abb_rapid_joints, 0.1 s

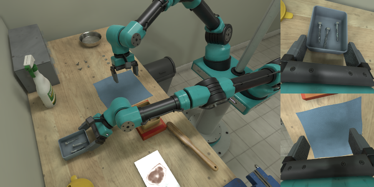R joints -13 45 71 -4 65 -74, 732 -130 136, 1 29 -96, 100 -2 1, 94. L joints -8 82 18 142 -25 21, 1001 28 39, 87 -3 -50, -3 -100 1, 89. Camera 1002 437 732, -35 -56 -76, -86 51 2
T_ROB_R: MoveAbsJ [-13.2,44.7,70.6,-3.5,64.8,-74.3], vmax, fine, tool0;
T_ROB_R: g_MoveTo 93.7;
T_ROB_L: MoveAbsJ [-8.1,81.9,17.6,141.8,-25.0,21.5], vmax, fine, tool0;
T_ROB_L: g_MoveTo 88.6;

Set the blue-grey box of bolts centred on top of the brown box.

T_ROB_L: MoveAbsJ [-9.3,74.0,30.4,132.7,-22.1,31.8], vmax, fine, tool0;
T_ROB_L: g_MoveTo 86.5;
